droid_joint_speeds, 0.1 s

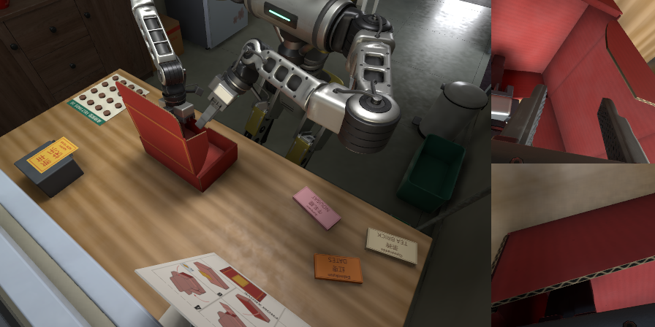R joints 96 37 -125 112 -106 48 -110, 409 -120 16, 15 17 -97, -19 97 14, 0. L joints 93 36 -94 134 50 -76 39, 402 35 191, 59 -29 -76, 77 48 42, 52. Torso joints 381. Base. Camera 687 496 699, -41 -45 -79, -74 67 1

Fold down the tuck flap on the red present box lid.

[0.00, 0.00, 0.00, 0.00, 0.00, 0.00, 0.00, 1.00, 0.64, -0.29, 0.51, -0.72, 1.67, -0.51, -1.00, 0.40, 0.000, 0.000, 0.000, 0.00]
